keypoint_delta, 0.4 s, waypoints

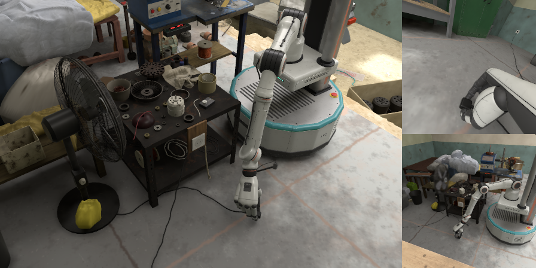R 278 1400 974, 25 96 -9, -33 0 -94, 12, tips 21 41 176, 24 87 178, 9 62 94, -14 58 84, -30 58 76. Camera 1447, 1 68 73, 100 -1 0

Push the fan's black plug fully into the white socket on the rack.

R489438509468507488475506511t504539486i505462482m500501496r500502497l500501497
